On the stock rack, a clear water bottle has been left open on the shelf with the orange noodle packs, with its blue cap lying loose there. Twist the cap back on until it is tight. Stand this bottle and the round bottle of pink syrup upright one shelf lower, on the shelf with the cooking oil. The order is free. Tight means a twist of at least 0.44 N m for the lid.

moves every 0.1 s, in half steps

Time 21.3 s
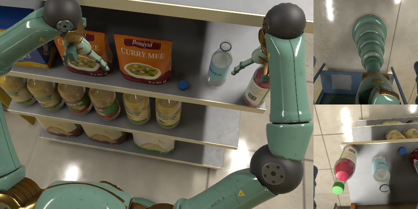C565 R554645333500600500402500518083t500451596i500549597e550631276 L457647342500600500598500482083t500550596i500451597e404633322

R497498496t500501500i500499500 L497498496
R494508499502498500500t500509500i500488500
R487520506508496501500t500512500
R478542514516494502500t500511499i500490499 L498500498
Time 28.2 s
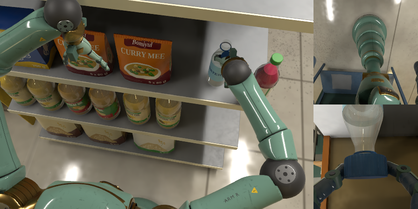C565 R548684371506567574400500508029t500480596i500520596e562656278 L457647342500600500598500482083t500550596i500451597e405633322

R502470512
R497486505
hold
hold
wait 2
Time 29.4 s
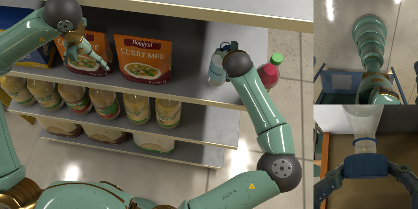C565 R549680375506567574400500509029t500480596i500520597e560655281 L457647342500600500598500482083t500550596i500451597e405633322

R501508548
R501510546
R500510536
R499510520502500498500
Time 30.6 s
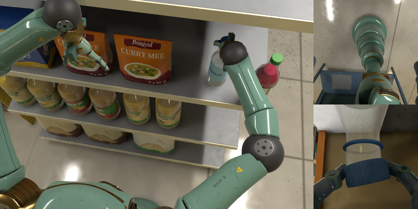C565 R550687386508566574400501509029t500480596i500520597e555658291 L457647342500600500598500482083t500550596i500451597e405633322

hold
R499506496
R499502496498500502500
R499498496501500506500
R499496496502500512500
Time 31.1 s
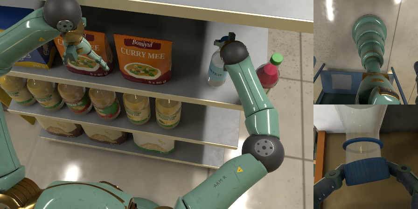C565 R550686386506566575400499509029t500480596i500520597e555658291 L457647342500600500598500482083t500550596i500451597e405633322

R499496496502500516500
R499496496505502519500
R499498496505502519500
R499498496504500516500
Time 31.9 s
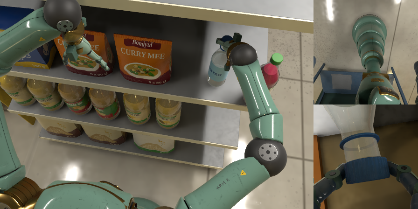C565 R550685386496564577402483509029t500481596i500520597e556660289 L457647342500600500598500482083t500550596i500451597e405633322

hold
R497500496499500494500
R499500496498500488500
Ri500482494
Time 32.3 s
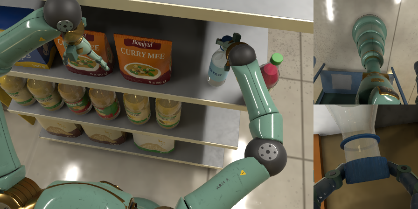C565 R550685386499564577401487509029t500481596i500520597e556659290 L457647342500600500598500482083t500550596i500451597e405633322

R498500498t500511497
R498504498i500483495
R497508496
R499510496e497498505
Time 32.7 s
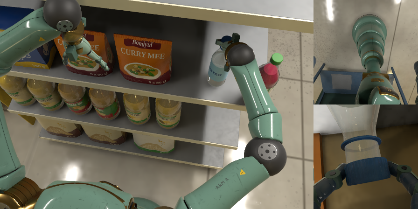C565 R550686386500564577401488509029t500481596i500520597e556659290 L457647342500600500598500482083t500550596i500451597e405633322

R500514498500500500500
R500514498t500511497i500481494
R498506498t500508498i500484495
Ri500487496
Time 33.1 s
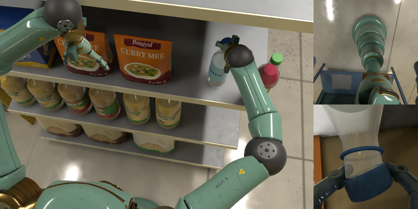C565 R550688386500564577401489509023t500483596i500517596e556659290 L457647342500600500598500482083t500550596i500451597e405633322

Rt500504499i500492498
Rt500503500i500494499
Rt500502500i500495500
Rt500502500i500497500
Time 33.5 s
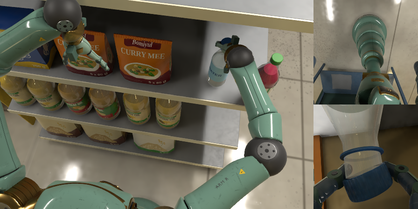C565 R550688386500564577401488509024t500483596i500518597e556659290 L457647342500600500598500482083t500550596i500451597e405633322

Rt500501500i500499500
Rt500499499i500501499
R497498496t500497499i500503499
Rt500495500i500505500
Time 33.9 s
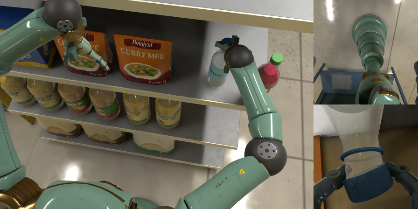C565 R550688386500564577401488509027t500481596i500519596e556659290 L457647342500600500598500482083t500550596i500451597e405633322

R497498496t500488500i500510500
Rt500491501i500509500
Ri500506500
hold
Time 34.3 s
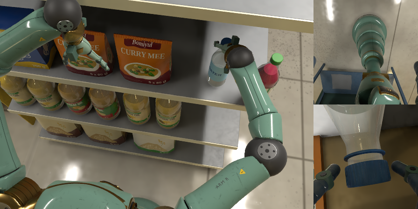C565 R550688386500564577401488509046t500472596i500528597e556659290 L457647342500600500598500482083t500550596i500451597e405633322

hold
hold
hold
R497498494502498498500t500488500i500512500
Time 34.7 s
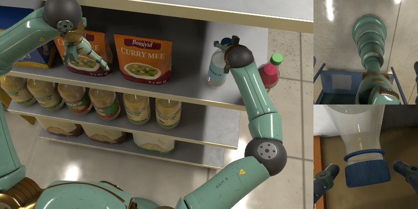C565 R550688386500564577401488509048t500471596i500529597e556659290 L457647342500600500598500482083t500550596i500451597e405633322

R499500492506496497500t500480500i500520500
R500504488510490497500
R502506484512486496500t500490499
R501508482514484496500
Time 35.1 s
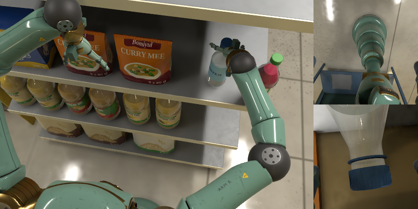C565 R551689384496560580400491502083t500451597i500549597e558661286 L457647342500600500598500482083t500550596i500451597e405633322

R501510482516482496500
R501510482517482495500
R501510482517482495500
R501508482516482496500
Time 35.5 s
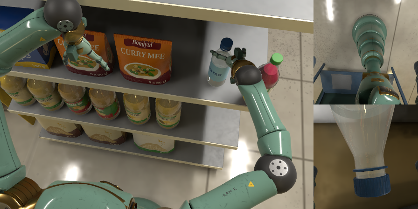C565 R552692381487550586401494488083t500450596i500549597e562665281 L457647342500600500598500482083t500550596i500451597e405633322

R501510482516482496500
R500516484514484496500
R498524486512486496500
R497538492508492497500
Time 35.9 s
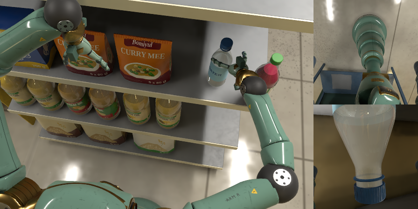C565 R552695379479543588403498478083t500450596i500549597e564671277 L457647342500600500598500482083t500550596i500451597e405633322

R498552498504496497500
R496560503
R494562503
R491556507
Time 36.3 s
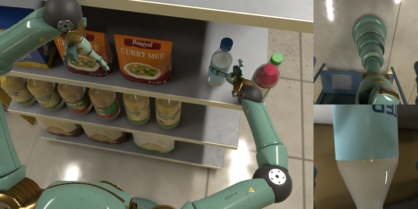C565 R552706379477541588403500475083t500450596i500549597e563677279 L457647342500600500598500482083t500550596i500451597e405633322

R490546516
R488528526
R487512532
R488502528
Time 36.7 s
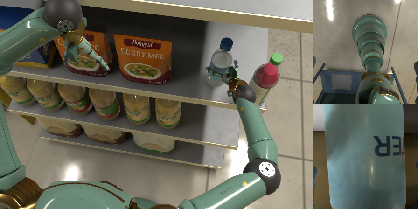C565 R551715385477541588403500475083t500450596i500549597e559683284 L457647342500600500598500482083t500550596i500451597e405633322

R491498520
R493496509
hold
hold
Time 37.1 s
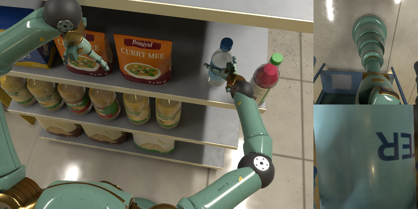C565 R550715388477541588403500475083t500450596i500549597e557684287 L457647342500600500598500482083t500550596i500451597e405633322

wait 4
R495496497
hold
hold
R498496498
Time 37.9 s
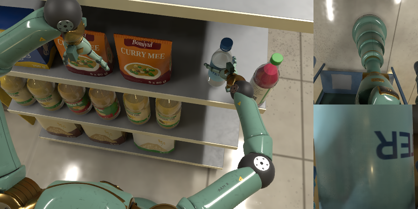C565 R550715388477541588403500475083t500450596i500549597e557684287 L457647342500600500598500482083t500550596i500451597e405633322

Rt500504500i500495500
Rt500506500
Ri500495500
Rt500504500i500495500
Rt500504500i500495500
Ri500495500
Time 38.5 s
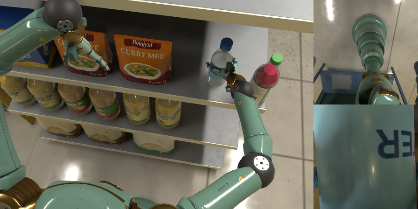C565 R550715388477541588403500475074t500457596i500542597e557684287 L457647342500600500598500482083t500550596i500451597e405633322

Rt500503500i500495500
Rt500503500i500495500
Rt500503500i500495500
Rt500503500i500495500
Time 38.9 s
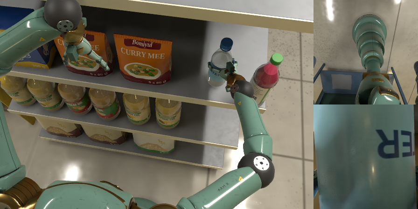C565 R550715388477541588403500475063t500462596i500536597e557684287 L457647342500600500598500482083t500550596i500451597e405633322

Rt500503500i500501500
Rt500503500i500501500
Rt500499500i500498500
Rt500513500i500476498
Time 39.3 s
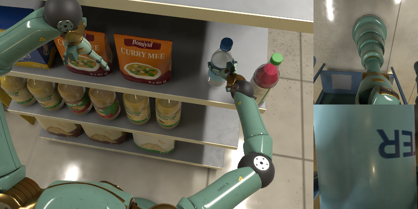C565 R550715388477541588403500475062t500464596i500536597e557684287 L457647342500600500598500482083t500550596i500451597e405633322

Rt500528496i500458488
Rt500537489i500450476
Rt500535490
Rt500534489i500450474
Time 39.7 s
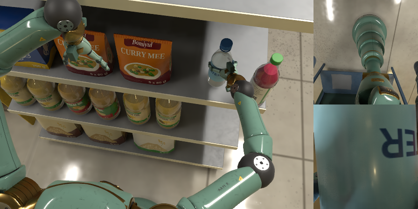C565 R550715388477541588403500475055t500468596i500534597e557684287 L457647342500600500598500482083t500550596i500451597e405633322

Ri500450475
Rt500533490
hold
hold
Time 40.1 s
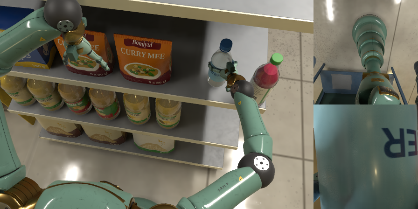C565 R550715388477541588403500475055t500468596i500534597e557684287 L457647342500600500598500482083t500550596i500451597e405633322

R495490497 Lt500491500i500512500
R495482495 L497500496500498500500t500488500
R490470485502498500500 L503506495500486500500t500489500i500511500e502496498
R483466470502492500500 L513516494500470500500t500492499i500510499
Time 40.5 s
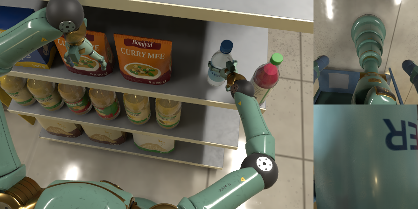C565 R549711386476541588404500473053t500469596i500533597e558682286 L458648342500600500599500489064t500538597i500463597e405633321

R469470446500484500500 L527534494502444500500t500493500i500509500
R458480424500478500500 L542550494502418500500t500494500i500504500
R450490411500474500500 L551558492500402500500t500494500i500504500
R445496407500470500500 L553560492500396500500t500497501i500513499e537496504
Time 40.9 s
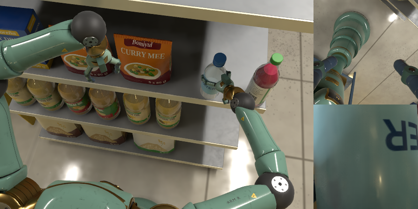C565 R540709370462541583409500458053t500469596i500533597e564679274 L468659341499600500588501548049t500530597i500470597e409633322

R441500408500468500500 L553562492502394500500t500502500i500502500e541496502
R440508414500468500500 L553562492502394500500t500499500e545500503
R436526427500466500500 L554562494500394498500e549502505
R433544444500464500500 L554562494500394498500
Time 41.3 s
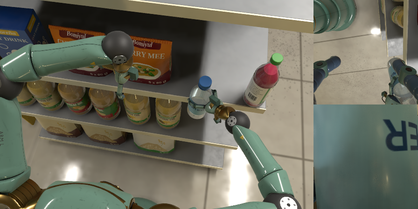C565 R527713354443540571422500438053t500469596i500533597e567680263 L480672340500600500530500596046t500529597i500472597e417632323

R430560454500462500500 L554562494500394500500
R429568460500460500500 L554562494500394500500
R429572462500460500500 L553562492502396500500
R429570460500460500500 L553564492502402500500
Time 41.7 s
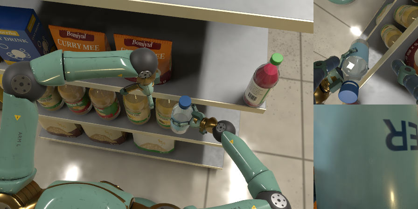C565 R513728345425540552443500418053t500469596i500533597e565689265 L492686339499600500456500590046t500529597i500472597e430633322

R431568462500462500500 L549570490500424500500
R434564466500464500500 L543574491500450498500
R449548473500472498500 L531562493500474498500
R467530481500482498500 L519542493
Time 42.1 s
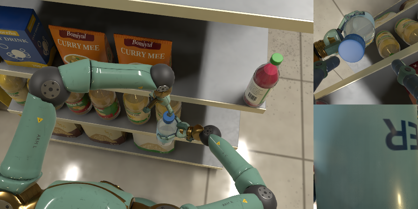C565 R501741339415540534463500407053t500469596i500533597e560698270 L501700338500600499429500571046t500529597i500472597e441639322

R482512489 L507520495
L499506496
hold
hold
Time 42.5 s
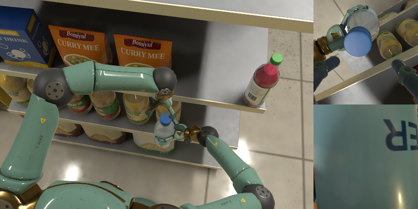C565 R499742338414540532465500406053t500469596i500533597e559699271 L502702337500600500429500571046t500529597i500472597e442641323

hold
hold
R500498498 L495498497
L493496497
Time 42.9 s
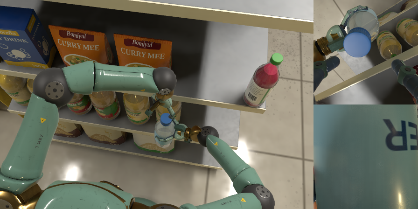C565 R500742338414540532465500406053t500469596i500533597e559699271 L502702337500600499430500571046t500529597i500472597e442641323

hold
hold
hold
L499506494502500502500
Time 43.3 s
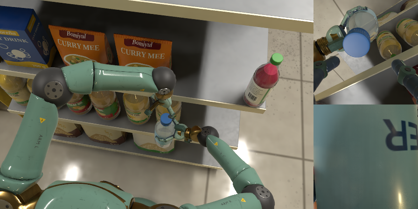C565 R500742338414540532465500406053t500469596i500533597e559699271 L501702337500600500430500571046t500529597i500472597e442640323

L503516491505500503500
L506530487505500505500
L508538487505500505500
L504540489505500503500
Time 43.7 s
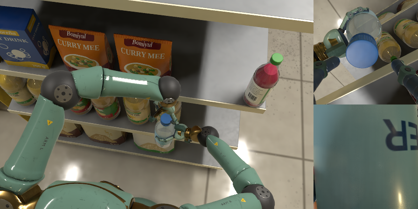C565 R500742338414540532465500406053t500469596i500533597e559699271 L503708335496600503430495571046t500529597i500472597e446642322

L501538494
L497528496
L496518499
hold
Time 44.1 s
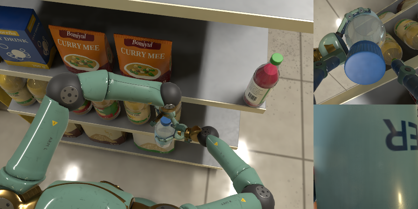C565 R500742338414540532465500406053t500469596i500533597e559699271 L503714335496600504430494571046t500529597i500472597e448645322

hold
hold
L498498498t500495500i500505500
L498498500
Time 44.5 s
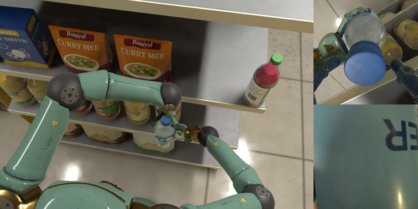C565 R500742338414540532465500406053t500469596i500533597e559699271 L503714335496600504430494571042t500526597i500473597e448645322

Li500505500
Lt500495500i500505500
Lt500495500i500505500
Lt500494499i500508499
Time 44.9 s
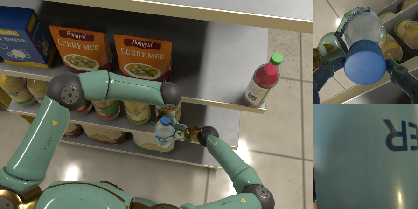C565 R500742338414540532465500406053t500469596i500533597e559699271 L503714336496600504430494571033t500522597i500478597e448646323

Lt500485495i500523492
Lt500476489i500534482
L498498498500504500500t500473486i500537476
L497498496500520502500t500470483i500540471
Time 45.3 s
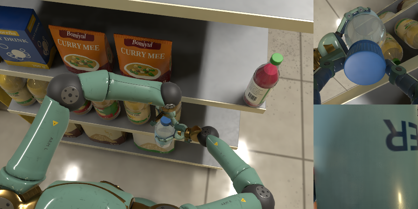C565 R500742338414540532465500406053t500469596i500533597e559699271 L503714336496600504430494572029t500519596i500480596e448646323

R498498498 L497498496500542502500t500470482i500541469
L497498496498568502500
L495498497496586503500
L495498497496594503500
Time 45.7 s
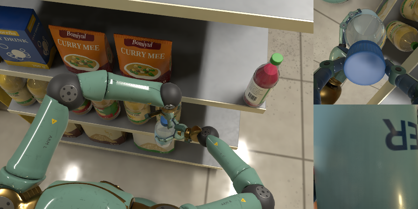C565 R500742338414540532465500406053t500469596i500533597e559699271 L503714335496600504477495597028t500519596i500480596e447648324

L497498496496594503500
L497498496497594505500
L497498496497596505500
L495498497496596503500
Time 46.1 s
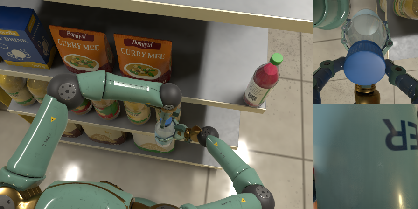C565 R500742338414540533465500406053t500469596i500533597e559699271 L503715335496600504537498593028t500519596i500480596e445651326

L495498497496596503500
L495498497497596505500
L495498497497596505500
L495498497496596503500
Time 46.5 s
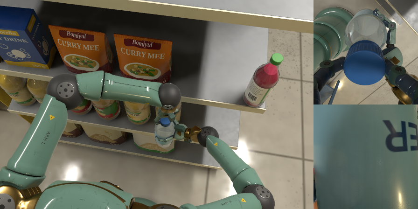C565 R499742338415540533465501406053t500469596i500533597e559699271 L503715335496600504592502540028t500519596i500480596e444654327

L495498497494596503500
L495498497497596505500
L495498497497596505500
L498498498496596503500
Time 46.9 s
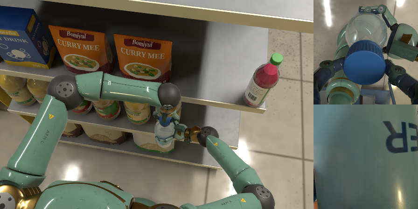C565 R499742338415540533465501406053t500469596i500533597e559699271 L503715335496600504596505471028t500519595i500480596e443657328

L496498499496594503500
L496498499497594505500
L497498496497596505500
R498496498500498500500 L497498496497596505500
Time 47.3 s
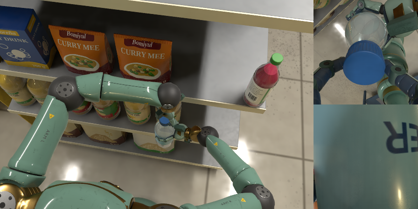C565 R499742338414541532465500406053t500469596i500533597e559699271 L503715335496600504555505416028t500518595i500480596e443659329

L496498499496596503500
L496498499494596503500
L496498499497592505500
L498498498496584503500
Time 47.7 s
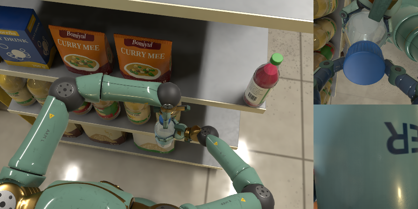C565 R499742338414541532465500406053t500469596i500533597e559699271 L503715336495600503498503400028t500518595i500480596e442661330

L498498498496576503500e504498497
L498498498498568502500
L497498496498560502500
L497498496498550502500
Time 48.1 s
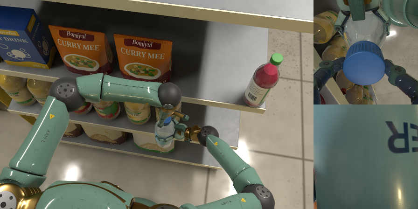C565 R499742338414540532465500406053t500469596i500533597e559700271 L503715336495600504446501416028t500519595i500479596e443661329

L498498498498538500500
L498498498498522500500
hold
hold
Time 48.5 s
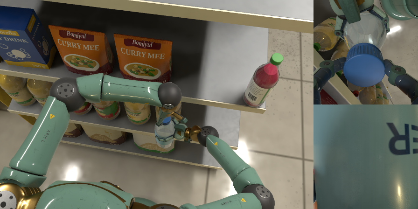C565 R499742338414540532465500406053t500469596i500533597e560700271 L503715336495600503436500423028t500518595i500480596e443662329

L492498501500518500500
L488496504498532500500
L488496504498524500500
hold
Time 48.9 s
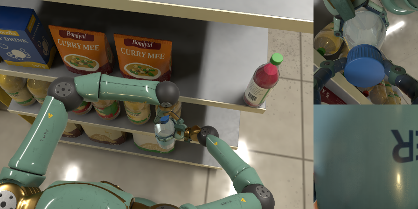C565 R499742338414540532465500407053t500469596i500532597e559700271 L502715337496600503426499433027t500518595i500480596e441662330

hold
hold
L498498498500520502500
L498498498500534502500
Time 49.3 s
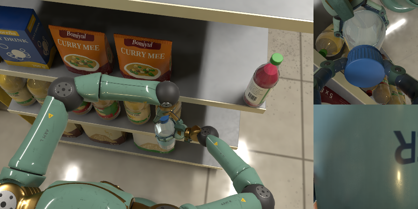C565 R499742338414540532464500407052t500469596i500532597e560700271 L502715337495600504420498439026t500518595i500481596e441662330

L498498498498526500500
Lt500472484i500537472
L496498501500502500500
hold
